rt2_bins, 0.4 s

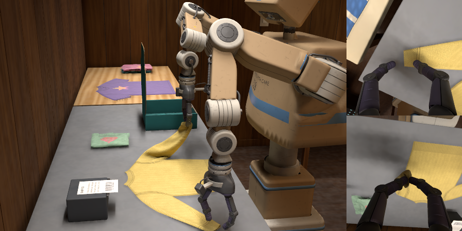R 330 -146 150, 0 0 -100, -6 100 0, 0, tips 0 1 144, 0 17 144. L 322 325 31, 0 0 -100, 63 -78 0, 39, tips 0 28 146, 0 -27 147. Base. Camera 560 1200 628, -13 -94 -32, -99 13 0

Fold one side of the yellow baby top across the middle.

0 128 171 110 128 128 173 255 128 128 128 128 128 128 128 128 128 128 128 128 176 128 128 128 128 128 128 128 128 128
